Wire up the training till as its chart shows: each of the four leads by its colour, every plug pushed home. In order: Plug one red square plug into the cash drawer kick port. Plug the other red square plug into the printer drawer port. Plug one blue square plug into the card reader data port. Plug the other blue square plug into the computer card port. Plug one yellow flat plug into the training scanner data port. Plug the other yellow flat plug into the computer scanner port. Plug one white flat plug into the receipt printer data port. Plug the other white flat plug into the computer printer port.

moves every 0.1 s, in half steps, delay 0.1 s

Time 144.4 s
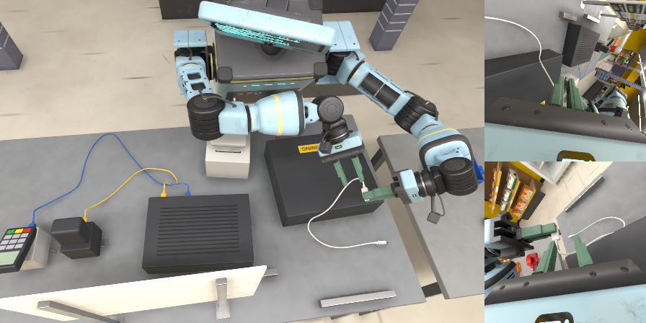C559 R584688349542563434418557503034e485659382 L589690341419558502442419501008e646687411

L483512500
hold
hold
R506504493e503498501 L500500500
R513510484e509504501
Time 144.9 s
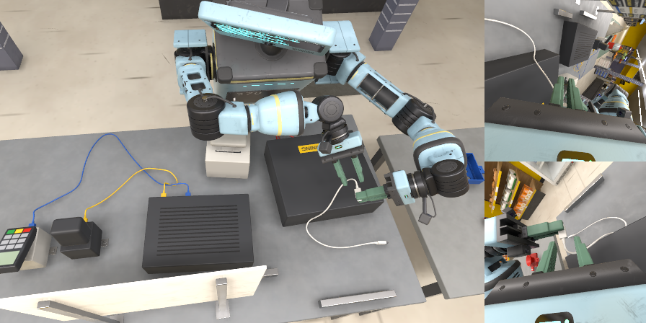C559 R584688349542563434418557503034e485659382 L586691342418557503443418502008e646689410

R518516476498498501500e515510500
R520518473
R515516477
R512512487
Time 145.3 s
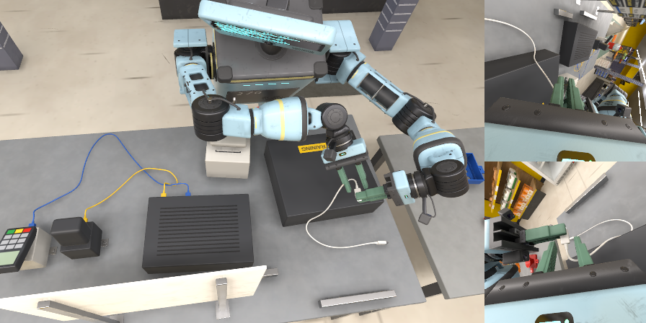C559 R587691344542563434418557502034e488661382 L586692342418557503443418502008e646689410

R506508493
R501504497
hold
hold
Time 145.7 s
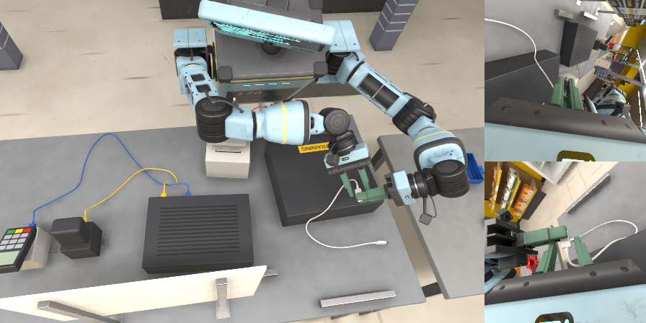C559 R589693343542562434418557501034e489662382 L586692341418557503443418502008e646689410

R499502498500500500466
hold
hold
hold
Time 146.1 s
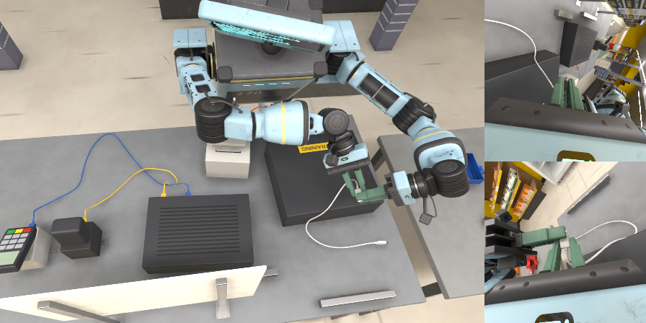C559 R588693343542562434418557501016e489662382 L586692341418558502442418502008e646689410

hold
hold
L496500501500502500520
hold
L498500501500500500500
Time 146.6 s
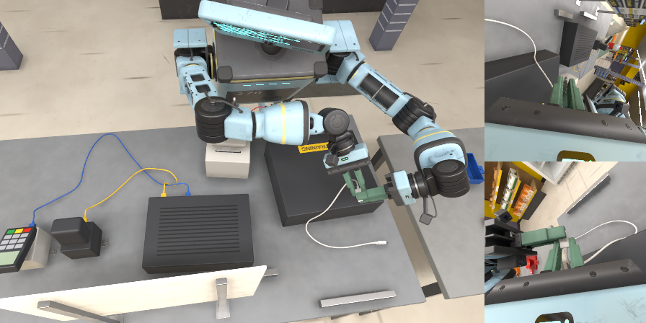C559 R589693343542562434418557501016e489662382 L586692341418557503443418502018e646689410

hold
R500500500 L506494500
L518486497
R496504500 L536484492503496497500
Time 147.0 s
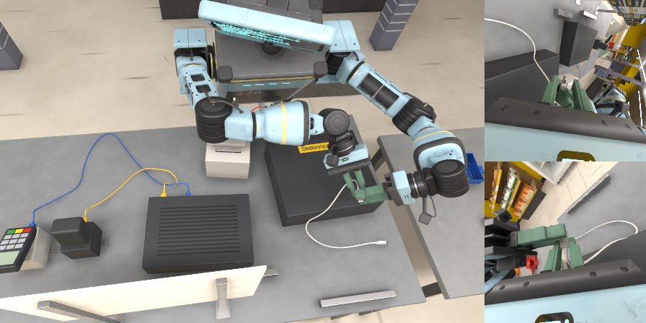C559 R589693342542562434418557501016e489662382 L586691341418557503443418502028e646689410

R487508501 L552488490507492491500
R476510488 L557506486517484483497e501468502
R466506462 L555536483525472471500
R464500441 L550560480528462463500
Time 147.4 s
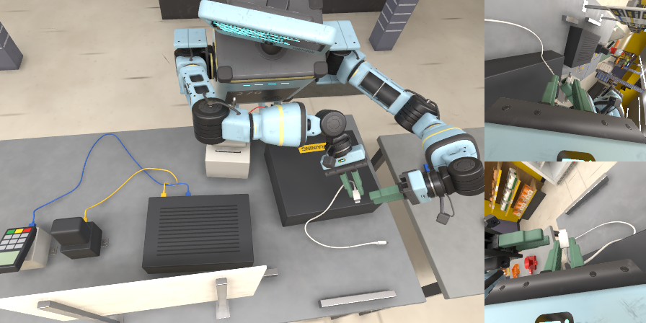C559 R586694342542562434418557501016e486663381 L596689339422562502438422493028e646684410

R467494433 L545570483528456461500
R476490443 L541572484526452462500
R485492461 L541572484522450463500
R491496478 L540572482520450464500e503494503
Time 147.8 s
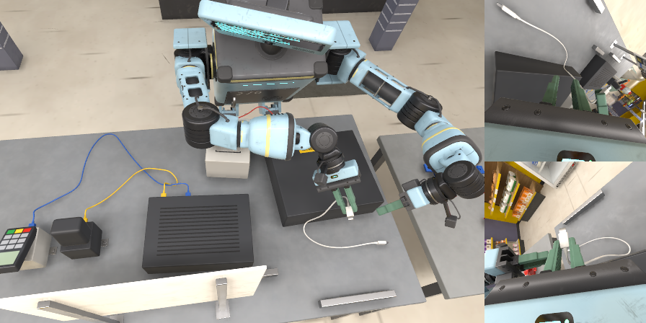C559 R579694329542563434418557501016e481665380 L606704335443582495427446457025e647682411

L540570482517448466500
L540570482510446466500
L541572484507446467500
L539574485503448469500
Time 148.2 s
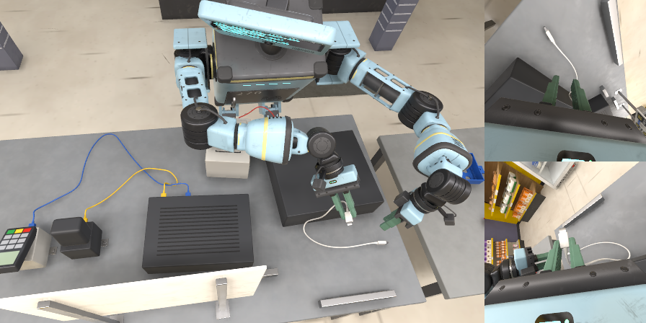C559 R578693326542563434418557501016e480665379 L614719331469594489440471425025e648683412

L535578484502450471500
L526572490499464481500
L511552496499484492500
L504532500
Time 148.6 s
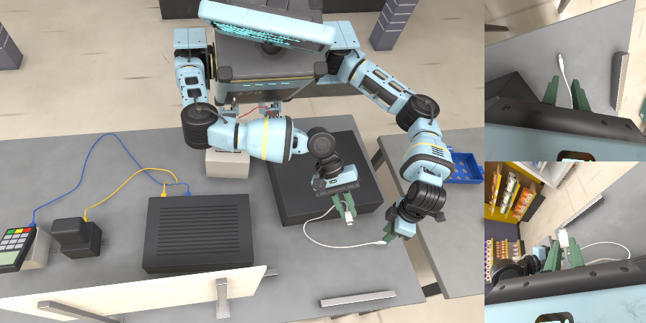C559 R578693326542562434418557501016e480665379 L621735328492598484465482408025e647687412

L500512500499500498500
hold
hold
hold
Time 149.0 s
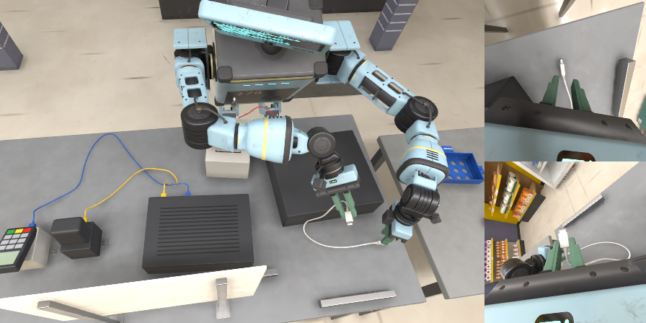C559 R578693326542562434418557501016e480665379 L622739328494598483466483408025e647689412

L499492498500488500500
L499484498500474500500e499484498
Re501492502 L499480496500458500500
R500498500 L501482497500448500500
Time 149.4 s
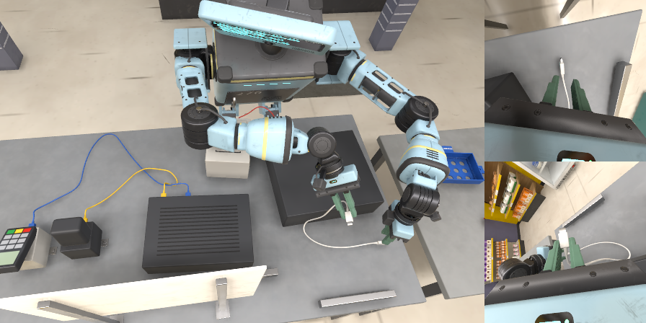C559 R578693326542562434418557501016e480665379 L622738328496598483475483405025e647687412

L499504498500464500500
L500526500500486500500
L500524500
hold
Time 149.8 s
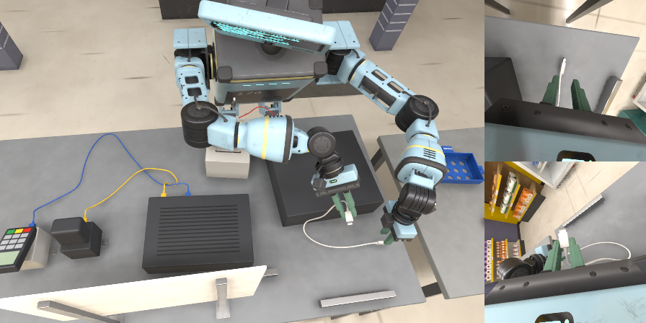C559 R578693326542562434418557501016e480664380 L622738328500599483500483401025e646687411

hold
hold
L513512499
L523528499
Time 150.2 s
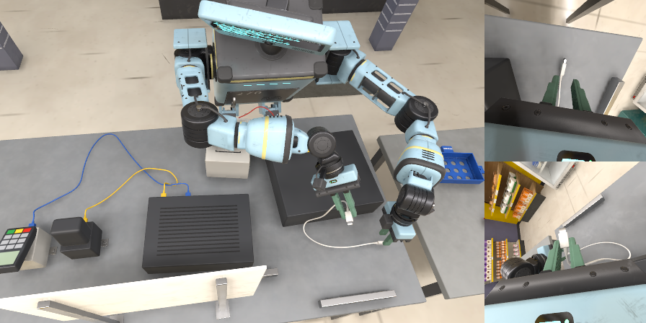C559 R578693326542562434418557501016e480664380 L622739328500598483500483402025e646687411

L527540502
L522544502
L515540500
L506530500
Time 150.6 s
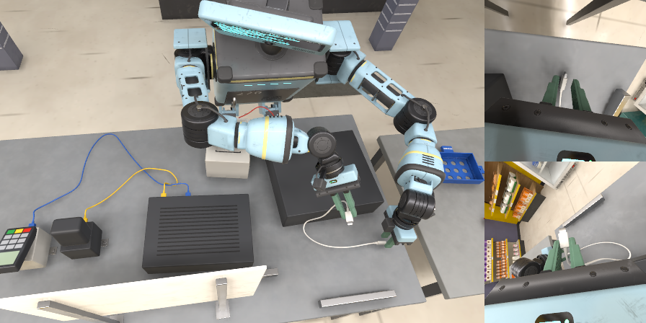C559 R578693326542562434418557501016e480664380 L627748328500599483500483401025e647691412

L500516500
hold
hold
L500500500500500500475
hold
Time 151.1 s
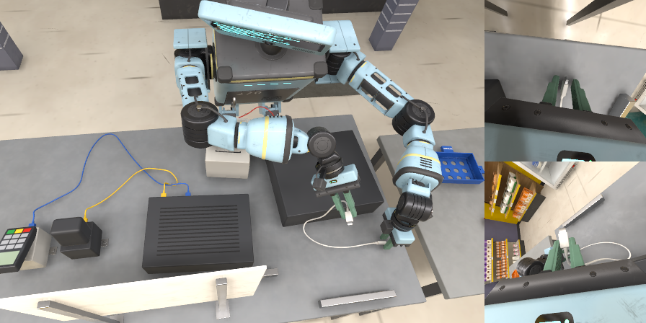C559 R578693326542562434418557501016e480664380 L627751328500598483500483402025e647693412

hold
hold
hold
hold
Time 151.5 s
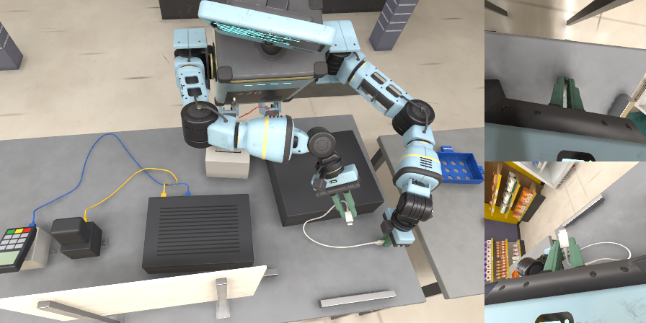C559 R578693326542562434418557501016e480664380 L627751328500598483500483402008e647693412

R494496507499498503500 L498486501
R486494514498496505500 L497470499
R479490519498494507500 L494450500501502502500
R475486523498492511500 L487436501500508504500
R467482532496490517500 L472426505500520506500e502464499
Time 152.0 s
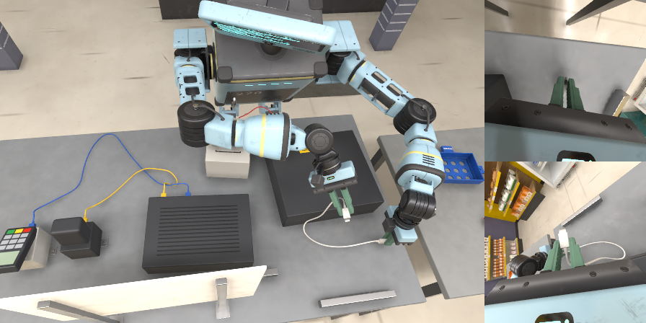C559 R576692329542563435416554499016e478663380 L627745328499598483499483402008e648691412

R462480541495488519500 L452422508500532511500
R455476543495486519500 L432418512498544516500
R451474545495484521500 L421414512497550519500
R450474548496482523500 L416412511494554522500
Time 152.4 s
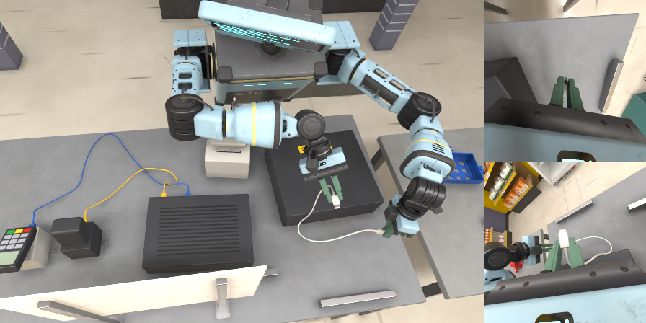C559 R568687337539566436410543489016e470657381 L617728329488598483479481404008e648684412

R451474549496482523500 L413412513492556523500
R451474549496482523500 L413410515487556522500e485476489
R449472550494482524500 L413408515483554522500
R451472549496482523500e463464521 L413408515479554523500
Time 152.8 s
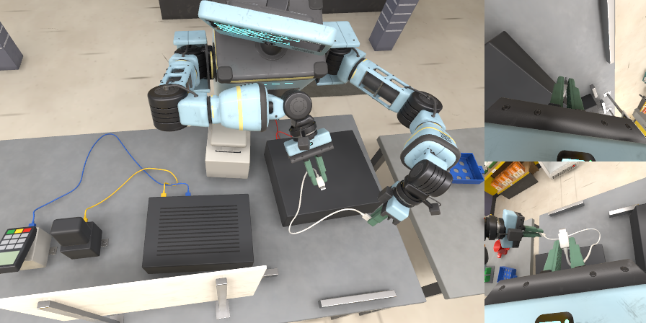C559 R557682347536570439407527476016e461651383 L599709332467593486446469422008e645679410

R452474547496482523500 L411410513477552524500
R455476543497484520500 L413408513475550525500
R458478542498484518500 L415410514473548524500
R466480535498486516500 L422414514472544522500e472484483
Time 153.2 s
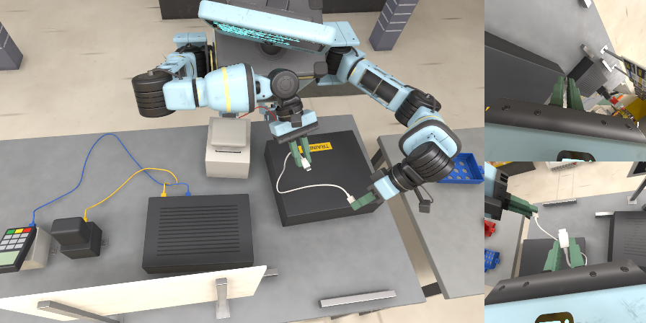C559 R547676358532574441408511463016e453644387 L580689336446583488428447455008e640676406

R472486526498490511500 L432424512474538521500e475482486
R480490521499494509500 L449444507481526516500
R484492515498494507500e492502501 L469466503487516510500
R492494507500496504500e497506497 L486484501
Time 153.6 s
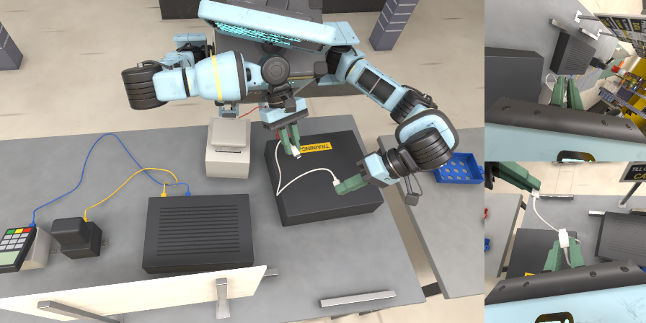C559 R540672364530576443411502455016e448641390 L565673338432572491429431486008e634673403

hold
hold
hold
hold
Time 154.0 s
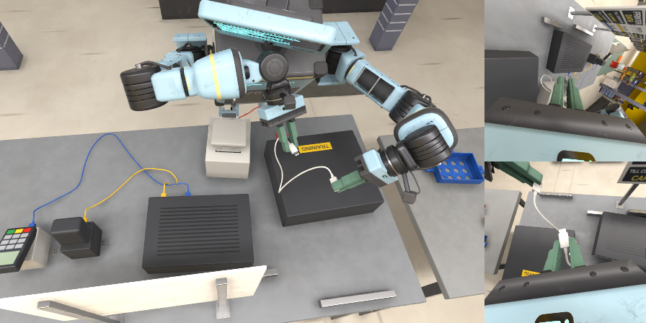C559 R539672365530577443411500454016e448642390 L563671339430571491430429491008e633672402

hold
hold
B497500497
B489500491
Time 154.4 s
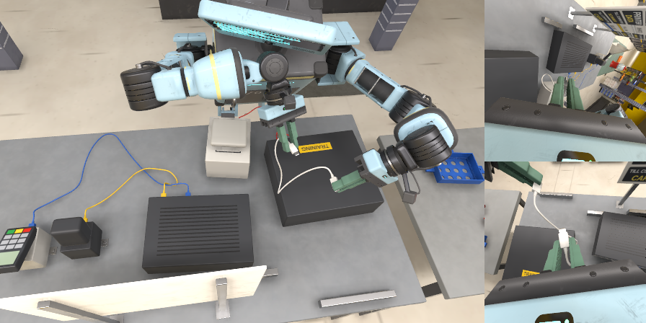C559 R539672365530577443411500454016e448642390 L563671339430571491430430490008e633672402

B478500482
L498496507498500501500 B467500472
B457501464
B449501457
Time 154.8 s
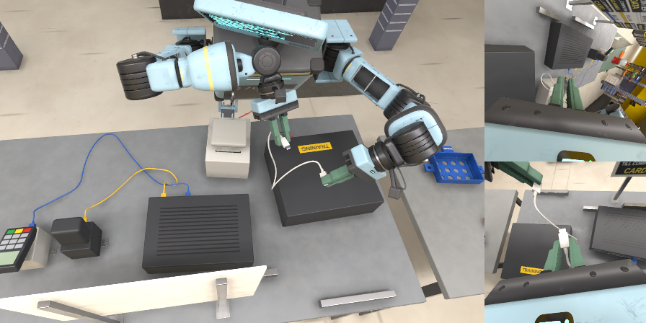C559 R533672373527577442409500458016e442642402 L555671345429571494430429494008e628672406

B443502451
B438502446
B434503444
B433503443
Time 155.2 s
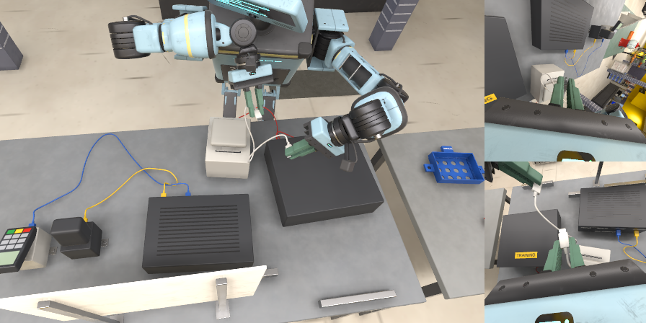C559 R515672397518577438404500472016e430642439 L533671367429571504429429504008e614673416

B433503443
B436502444
B440502448
B446502453
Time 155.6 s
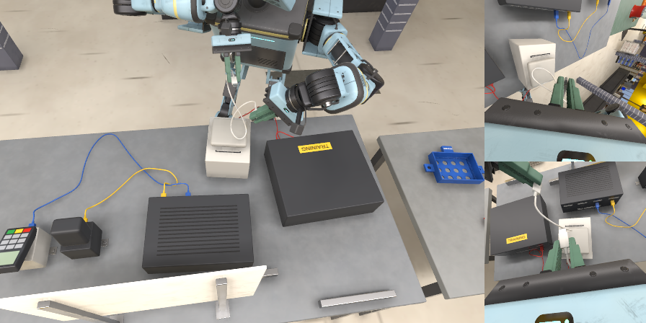C559 R499672430507577436401500488016e422642485 L512671396431571516431429516008e600673431

R501502497 B453501459
B462501467
L499502496 B471500476
B482500485
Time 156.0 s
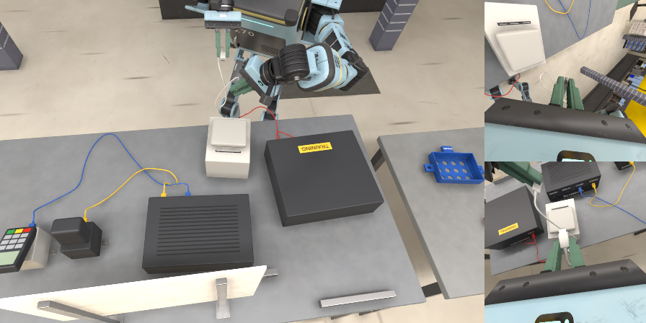C559 R491671455499576435400500501016e422642519 L500671420434571525434429525008e591673443

B493500493
hold
hold
hold
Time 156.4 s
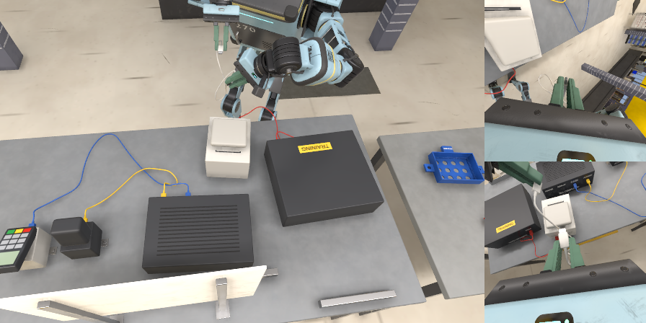C559 R490672460497577436400500504016e422642527 L497671425434571526435429527008e590673446

hold
hold
hold
hold
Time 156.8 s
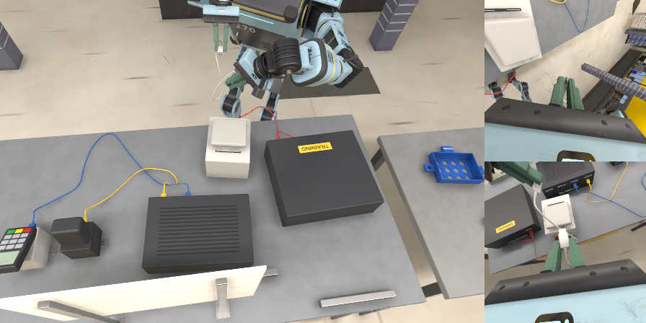C559 R490672460497577436400500504016e422642526 L497671425434571527435429527008e590673445

hold
R501516502 L500510500
R501536502 L499522498
R500568500 L500536494
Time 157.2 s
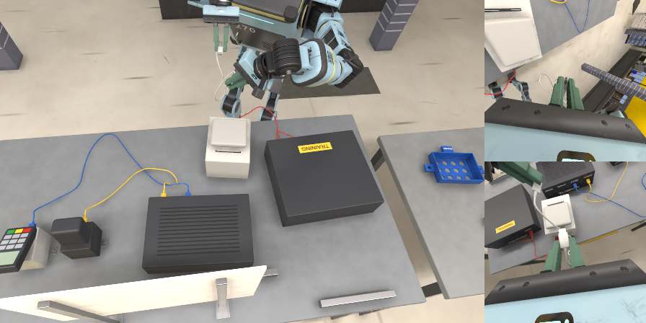C559 R490673460497577436400500504016e422643526 L497672425434571527435429527008e590673445

R500596500 L499546492
R501614502e488550479 L498558490
R501622504e489552478 L498568490
R501624504e492560475 L500576489
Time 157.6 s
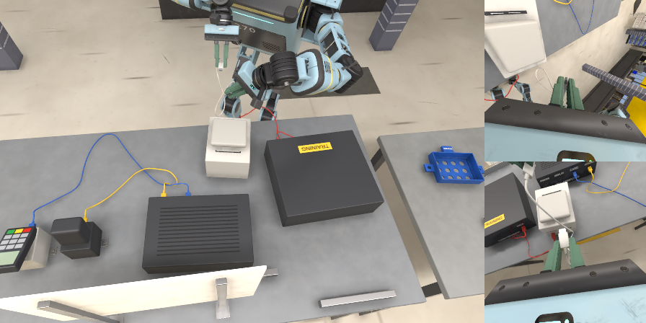C559 R490692460497577436400499504016e420651523 L497681423434571527435429527008e591679445

R501624504501500497500e495564476 L499578487
R503622503e497570475 L498574490
R503618501e503570475 L499570492
R501608497e505566479 L499560492e504518500
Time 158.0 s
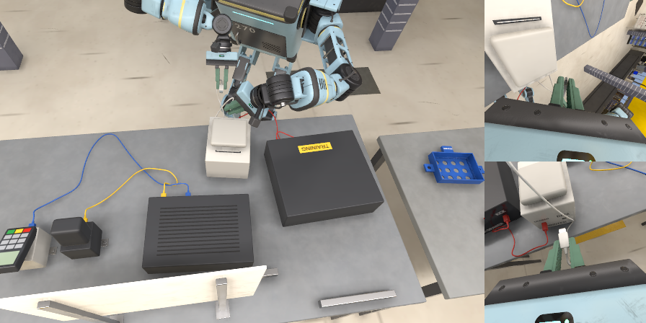C559 R490719461497577436400500504016e419665517 L496698421434570527435429526008e594688445

R502598493e505562485 L500552494e503524501
R500570489e505546490 L499536496e503520501
R499544487e504532494 L500528500
R499518492e501512497 L502512499
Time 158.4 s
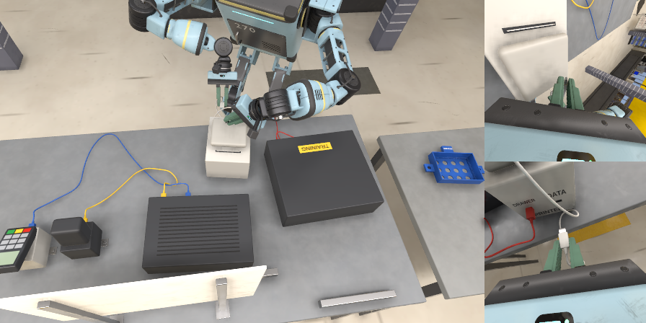C559 R490740459497577436400500504016e420678514 L496709420434570527435429526008e595693445

hold
R501502502
hold
hold
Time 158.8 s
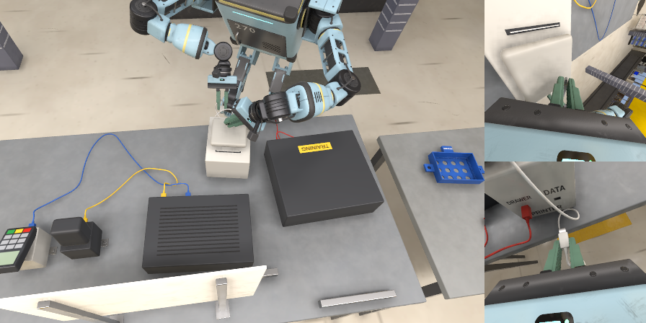C559 R490742458497577436400500504016e420679513 L496711419434570526435429527008e595694445

hold
R500502483 L498514501
R498504467 L497528499
R497506449500498500500 L497534499
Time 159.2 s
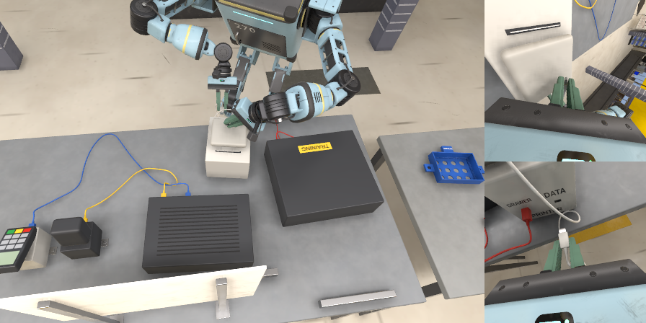C559 R490743456497577436400500504016e421680513 L496713420434570527435429527008e595694446

R499508442e512502491 L500532500
R499506447e513500490 L500530500
R499504460e510502492 L500534500
R499506477e506506493 L500536500
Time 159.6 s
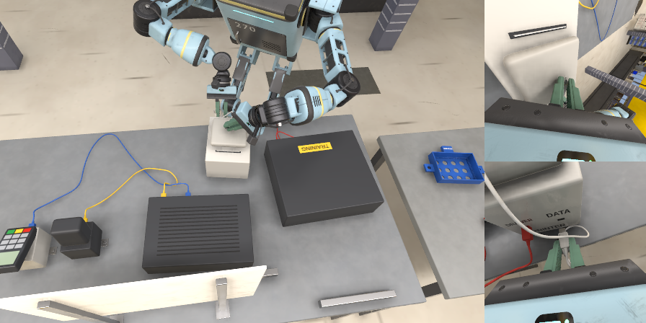C559 R489744445497577436400500503016e423680511 L496716419433569526436428527008e596696446

Re503500497
hold
L500538500
hold
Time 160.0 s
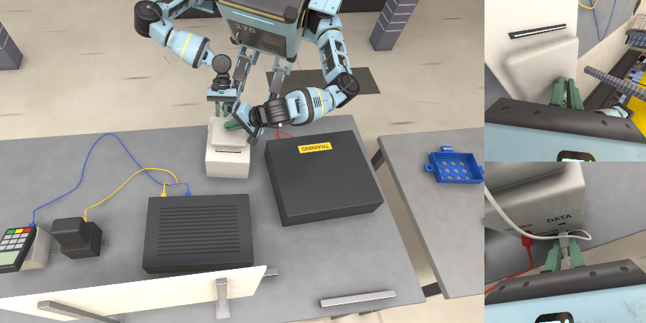C559 R489744443498577436400500503016e424681510 L496716419432568526437427527008e596698446

hold
R498502494
R497504493
hold
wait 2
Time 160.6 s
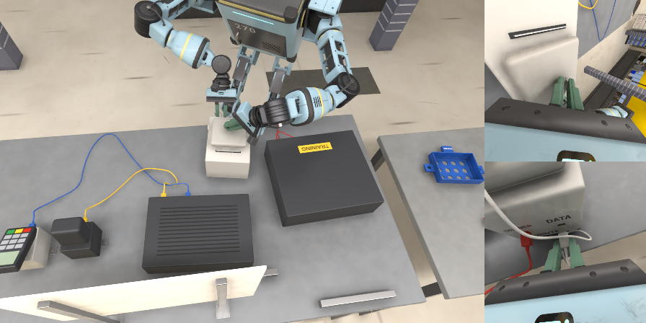C559 R489744443498577436400500503016e424681510 L496716419432568526437427526008e596698446

R499500492
R497500486
R497500482
R499500481499500498500
R499502481
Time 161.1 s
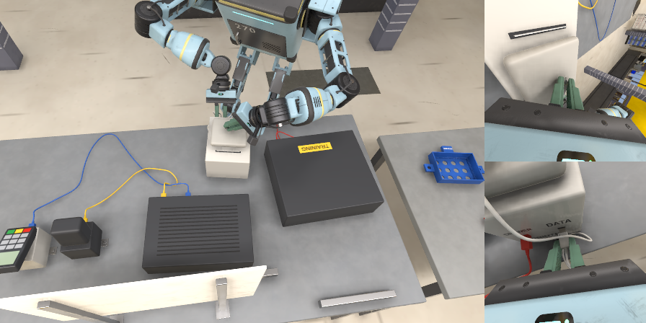C559 R489744441498577436400500503016e425681510 L496716419432568526437427526008e596698446

R497502475
R498502467
R497504458
R497502465
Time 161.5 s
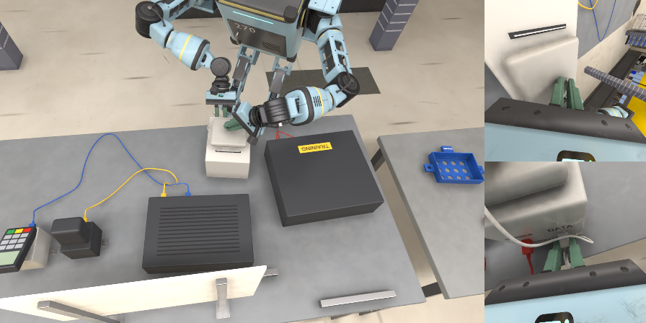C559 R489744439498577436400500503016e426681509 L496716419432569526437427527008e596698446

L498538507503504492500
hold
hold
R497502488
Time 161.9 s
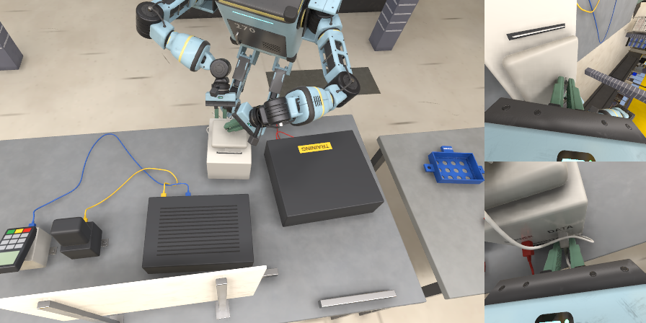C559 R489744437498578437400500503016e426681509 L496716418432569524436428527008e596698446

R497502499e497496503
R498502501
hold
hold
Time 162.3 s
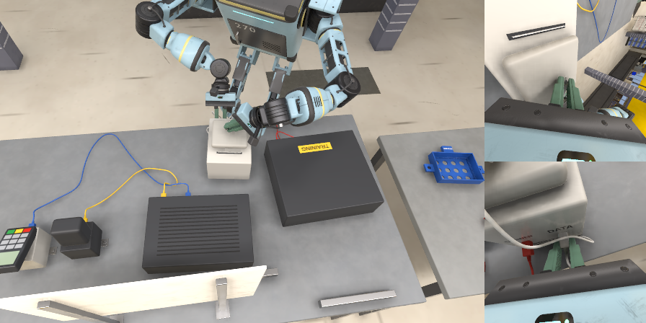C559 R489744437498576436400500503016e426681509 L496716418432569525436428527008e596697446

R499502498501500502518
R499502496
hold
R499500498
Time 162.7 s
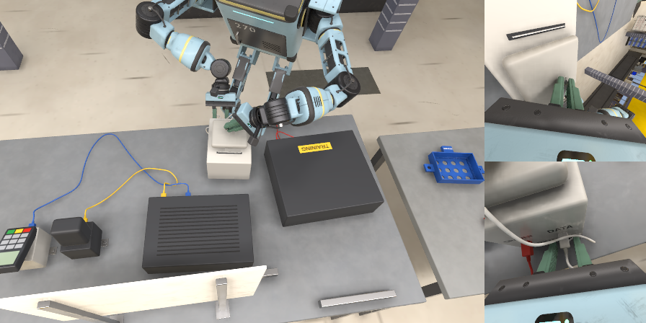C559 R488744437498577436400499503034e426681509 L496716418432569525436428527008e596697446

R500490504
R498478511
R498464518
R497454525
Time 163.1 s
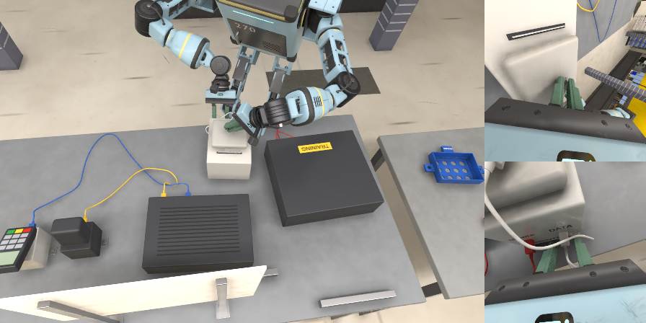C559 R488741439498576436400500503034e425679510 L496716418432569525436428527008e596697446

R492442529e483462517
R485436532e476454527 L496538512e496514501
R473430536e467450537 L494538524e503512503
R461426539e459450548 L494538539
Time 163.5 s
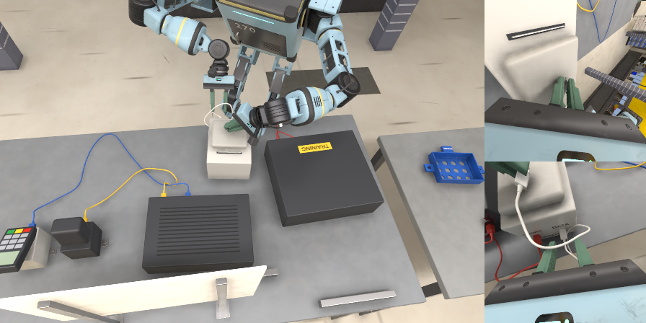C559 R487727446498576436400500503034e421672514 L496716418432569525436428527008e596697446

R457426538 L491538555
R458432536 L491538559
R469450525 L490538557
R480472514 L493538548
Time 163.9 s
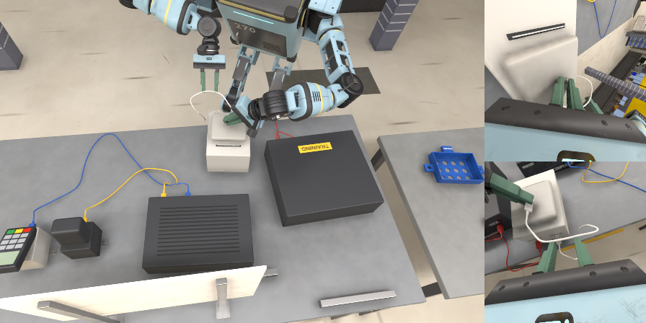C559 R478712454498576435400500503034e413663524 L495716427432569524436428527008e599698446

R489488504 L496538534
hold
L497538514
hold
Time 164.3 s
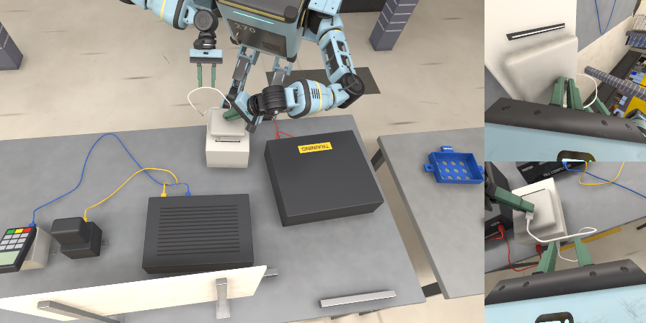C559 R476709456498577436400500503034e410661528 L495716430432569525436428527008e601699447

hold
hold
hold
hold
